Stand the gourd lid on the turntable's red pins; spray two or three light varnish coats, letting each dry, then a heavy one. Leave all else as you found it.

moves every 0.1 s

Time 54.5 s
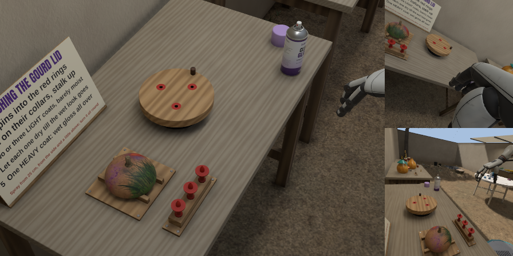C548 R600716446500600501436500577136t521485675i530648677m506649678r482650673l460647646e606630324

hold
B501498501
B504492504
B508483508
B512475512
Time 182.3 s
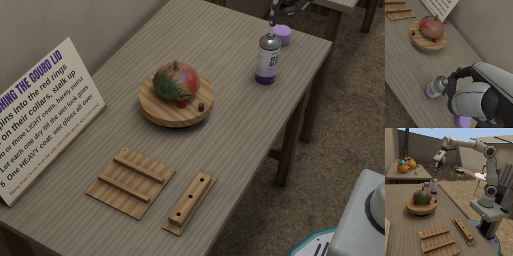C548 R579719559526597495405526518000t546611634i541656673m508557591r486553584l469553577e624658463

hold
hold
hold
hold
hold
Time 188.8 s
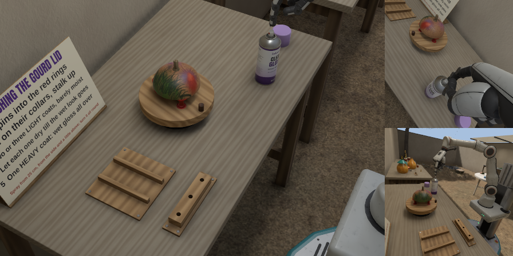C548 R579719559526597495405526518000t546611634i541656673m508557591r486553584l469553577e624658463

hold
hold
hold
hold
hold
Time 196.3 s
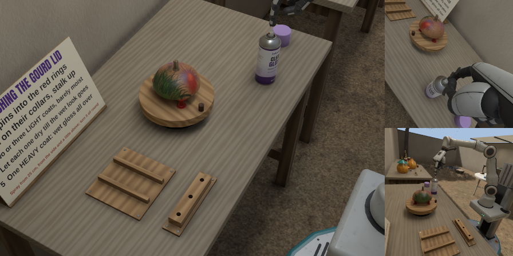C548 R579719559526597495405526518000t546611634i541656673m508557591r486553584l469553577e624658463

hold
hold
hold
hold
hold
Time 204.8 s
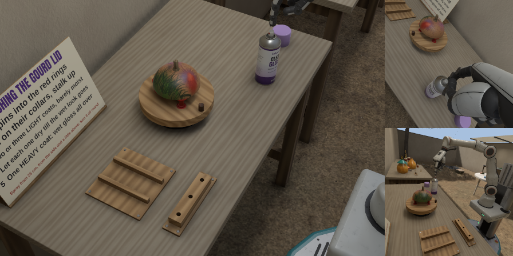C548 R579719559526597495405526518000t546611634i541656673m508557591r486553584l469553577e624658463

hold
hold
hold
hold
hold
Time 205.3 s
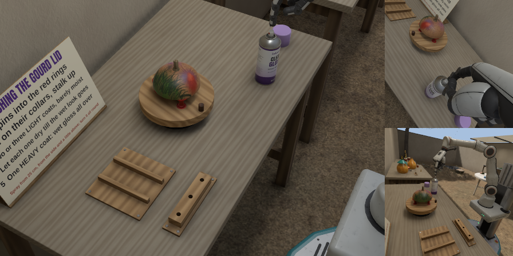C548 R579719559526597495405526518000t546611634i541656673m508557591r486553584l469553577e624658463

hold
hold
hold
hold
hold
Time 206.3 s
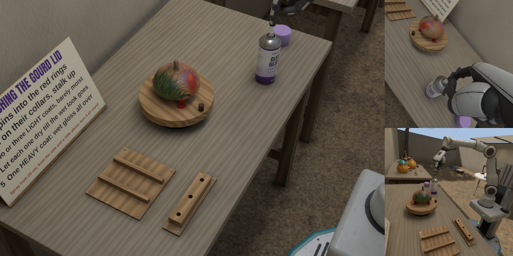C548 R579719559526597495405526518000t546611634i541656673m508557591r486553584l469553577e624658463

hold
hold
hold
hold
hold
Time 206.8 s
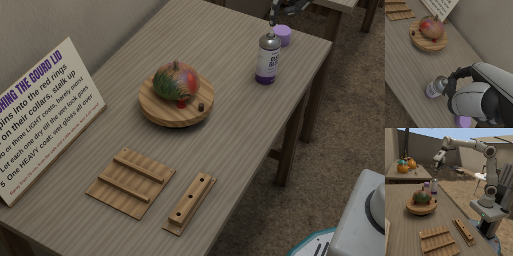C548 R579719559526597495405526518000t546611634i541656673m508557591r486553584l469553577e624658463

hold
hold
hold
hold
hold
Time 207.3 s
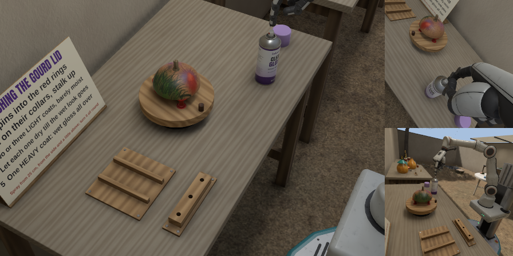C548 R579719559526597495405526518000t546611634i541656673m508557591r486553584l469553577e624658463

hold
hold
hold
hold
hold
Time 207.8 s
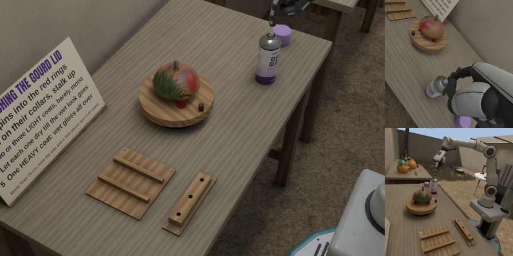C548 R579719559526597495405526518000t546611634i541656673m508557591r486553584l469553577e624658463

hold
hold
hold
hold
hold
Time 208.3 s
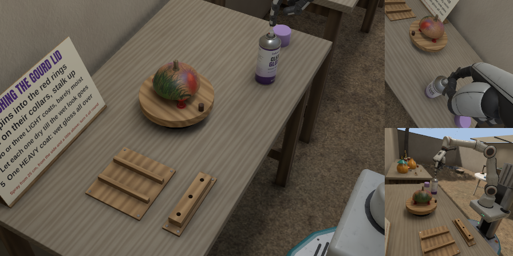C548 R579719559526597495405526518000t546611634i541656673m508557591r486553584l469553577e624658463

hold
hold
hold
hold
hold
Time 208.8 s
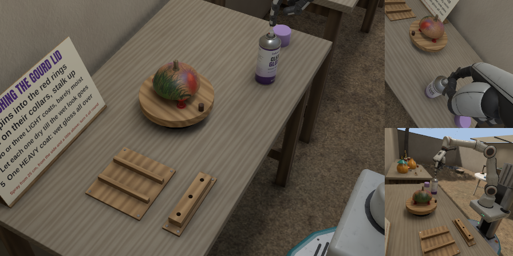C548 R579719559526597495405526518000t546611634i541656673m508557591r486553584l469553577e624658463

hold
hold
hold
hold
hold
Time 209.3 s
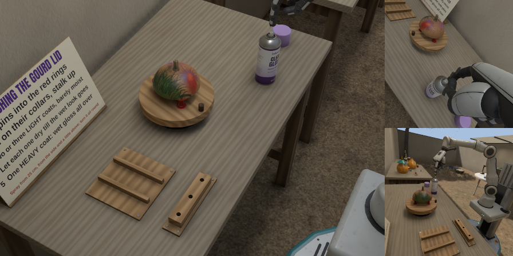C548 R579719559526597495405526518000t546611634i541656673m508557591r486553584l469553577e624658463

hold
hold
hold
hold
hold
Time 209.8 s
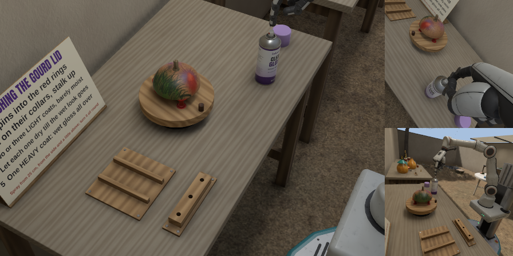C548 R579719559526597495405526518000t546611634i541656673m508557591r486553584l469553577e624658463

hold
hold
hold
hold
hold
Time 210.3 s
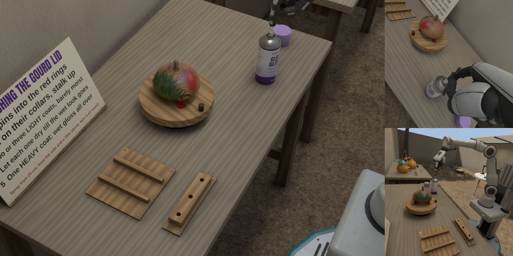C548 R579719559526597495405526518000t546611634i541656673m508557591r486553584l469553577e624658463

hold
hold
hold
hold
hold
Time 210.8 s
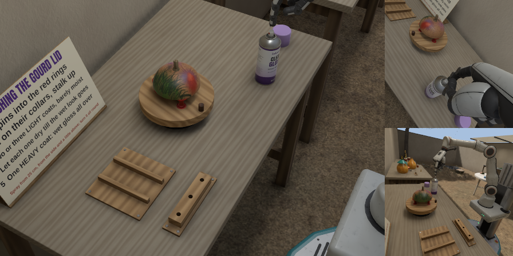C548 R579719559526597495405526518000t546611634i541656673m508557591r486553584l469553577e624658463

hold
hold
hold
hold
hold
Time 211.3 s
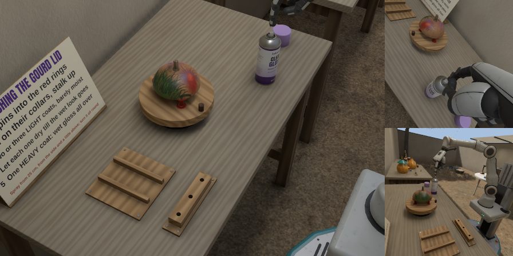C548 R579719559526597495405526518000t546611634i541656673m508557591r486553584l469553577e624658463

hold
hold
hold
hold
hold
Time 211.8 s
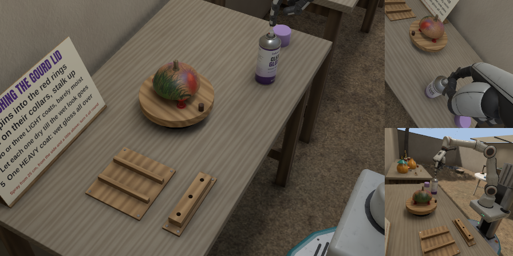C548 R579719559526597495405526518000t546611634i541656673m508557591r486553584l469553577e624658463

hold
hold
hold
hold
hold
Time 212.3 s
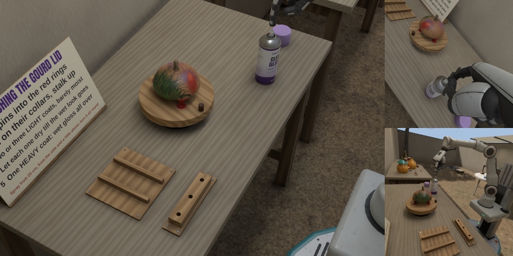C548 R579719559526597495405526518000t546611634i541656673m508557591r486553584l469553577e624658463

hold
hold
hold
hold
hold
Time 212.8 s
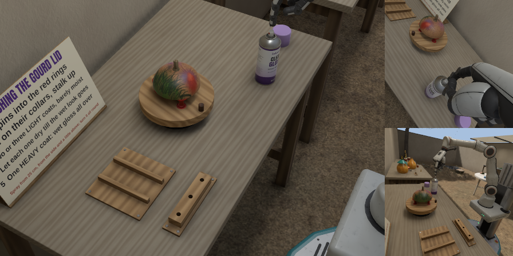C548 R579719559526597495405526518000t546611634i541656673m508557591r486553584l469553577e624658463

hold
hold
hold
hold
hold
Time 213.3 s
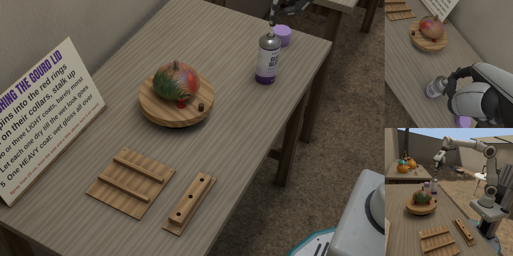C548 R579719559526597495405526518000t546611634i541656673m508557591r486553584l469553577e624658463

hold
hold
hold
hold
hold
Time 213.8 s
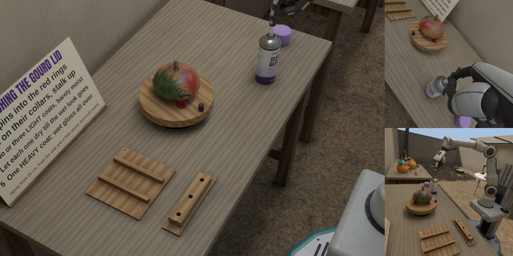C548 R579719559526597495405526518000t546611634i541656673m508557591r486553584l469553577e624658463

hold
hold
hold
hold
hold
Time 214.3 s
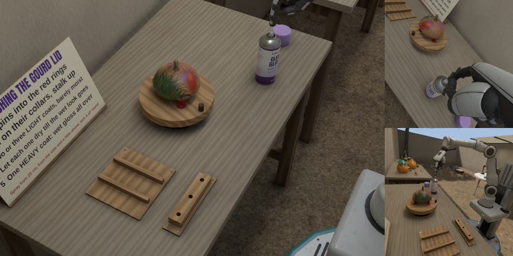C548 R579719559526597495405526518000t546611634i541656673m508557591r486553584l469553577e624658463

hold
hold
hold
hold
hold
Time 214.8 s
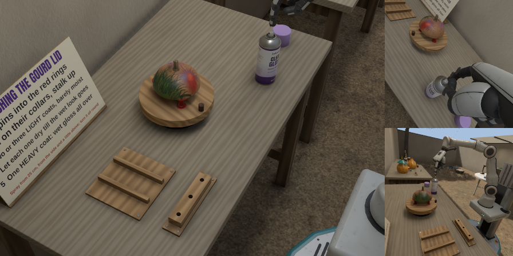C548 R579719559526597495405526518000t546611634i541656673m508557591r486553584l469553577e624658463

hold
hold
hold
hold
hold
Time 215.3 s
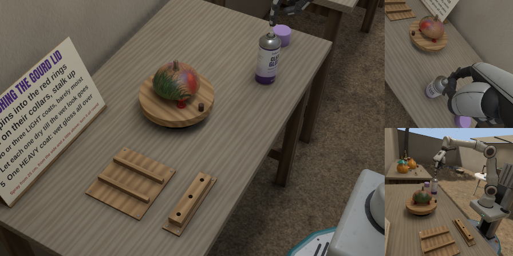C548 R579719559526597495405526518000t546611634i541656673m508557591r486553584l469553577e624658463

hold
hold
hold
hold
hold
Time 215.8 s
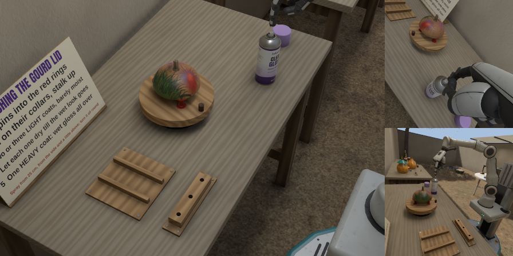C548 R579719559526597495405526518000t546611634i541656673m508557591r486553584l469553577e624658463

hold
hold
hold
hold
hold
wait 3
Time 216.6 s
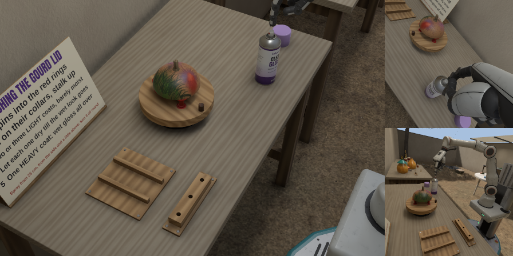C548 R579719559526597495405526518000t546611634i541656673m508557591r486553584l469553577e624658463

hold
hold
hold
hold
hold
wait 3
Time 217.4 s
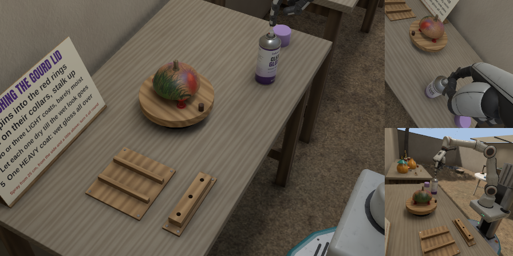C548 R579719559526597495405526518000t546611634i541656673m508557591r486553584l469553577e624658463

hold
hold
hold
hold
hold
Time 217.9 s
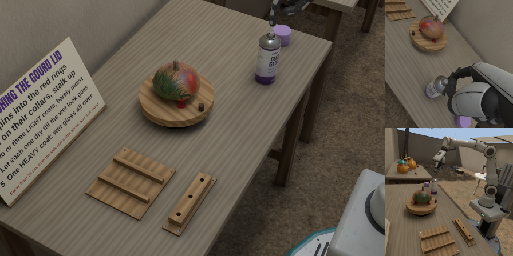C548 R579719559526597495405526518000t546611634i541656673m508557591r486553584l469553577e624658463

hold
hold
hold
hold
hold
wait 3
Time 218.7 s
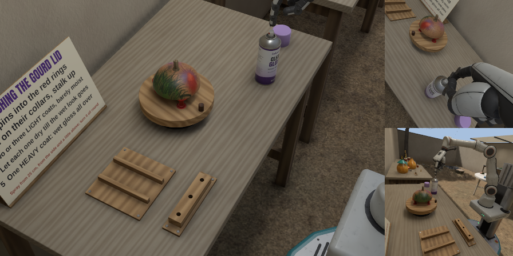C548 R579719559526597495405526518000t546611634i541656673m508557591r486553584l469553577e624658463

hold
hold
hold
hold
hold
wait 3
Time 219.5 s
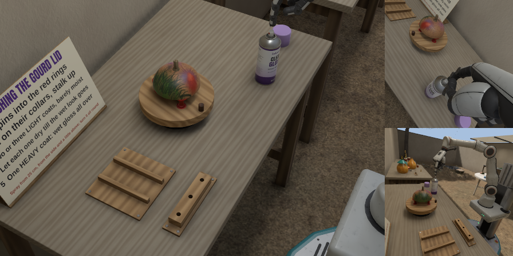C548 R579719559526597495405526518000t546611634i541656673m508557591r486553584l469553577e624658463

hold
hold
hold
hold
hold
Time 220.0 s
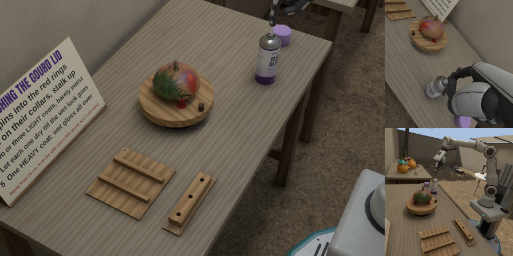C548 R579719559526597495405526518000t546611634i541656673m508557591r486553584l469553577e624658463

hold
hold
hold
hold
hold
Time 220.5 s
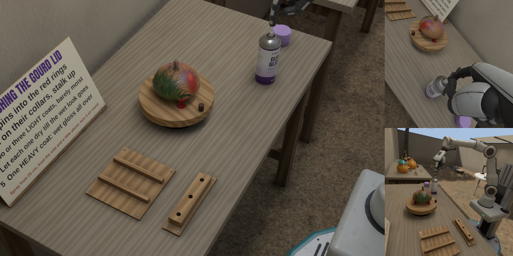C548 R579719559526597495405526518000t546611634i541656673m508557591r486553584l469553577e624658463

hold
hold
hold
hold
hold
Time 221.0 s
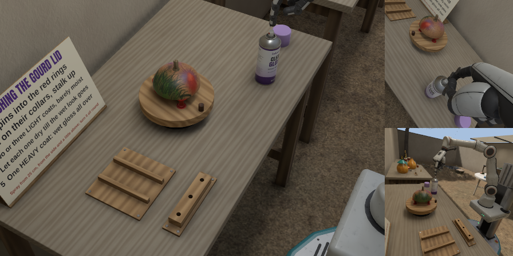C548 R579719559526597495405526518000t546611634i541656673m508557591r486553584l469553577e624658463

hold
hold
hold
hold
hold
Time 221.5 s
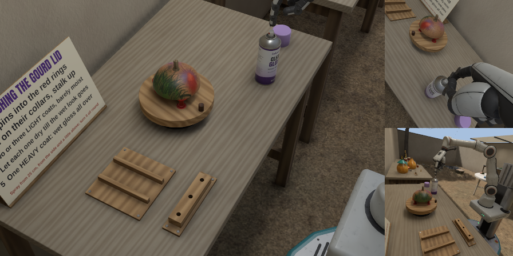C548 R579719559526597495405526518000t546611634i541656673m508557591r486553584l469553577e624658463

hold
hold
hold
hold
hold
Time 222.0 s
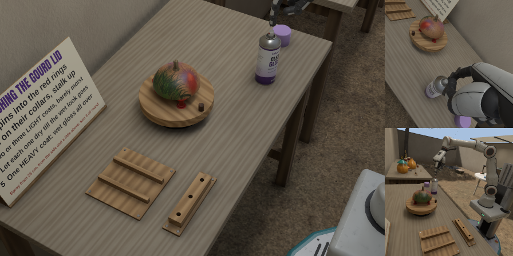C548 R579719559526597495405526518000t546611634i541656673m508557591r486553584l469553577e624658463

hold
hold
hold
hold
hold
